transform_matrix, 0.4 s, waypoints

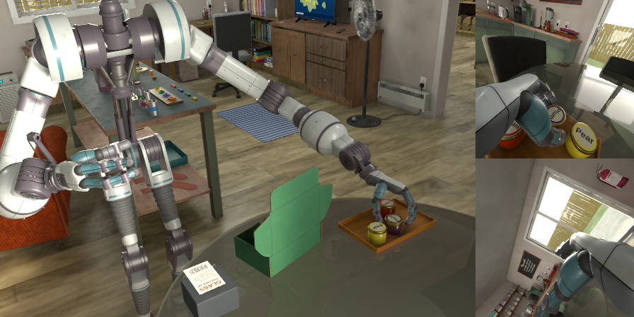R 687 -172 486, 20 96 17, 97 -22 6, 119, tips 21 -14 152, 30 130 154, 6 130 155. L 745 617 50, 55 -42 -72, -61 -79 0, 68, tips 21 -13 153, 30 -102 154, 5 -103 155. Camera 1587 -345 881, -81 40 -43, 48 88 -8
right matrix: -0.099 0.974 0.202 0.687 -0.156 -0.215 0.964 -0.172 0.983 0.064 0.173 0.486; gripper: 0.119; thumb: 0.021 -0.014 0.152; index: 0.030 0.130 0.154; middle: 0.006 0.130 0.155
left matrix: 0.566 -0.612 0.553 0.745 -0.442 -0.791 -0.423 0.617 0.696 -0.004 -0.718 0.050; gripper: 0.068; thumb: 0.021 -0.013 0.153; index: 0.030 -0.102 0.154; middle: 0.005 -0.103 0.155

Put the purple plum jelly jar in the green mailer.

right matrix: -0.099 0.974 0.202 0.687 -0.156 -0.215 0.964 -0.171 0.983 0.064 0.173 0.486
left matrix: 0.566 -0.611 0.553 0.745 -0.441 -0.791 -0.423 0.617 0.696 -0.004 -0.718 0.050; gripper: 0.045; thumb: 0.022 -0.028 0.153; index: 0.030 -0.089 0.154; middle: 0.005 -0.090 0.154
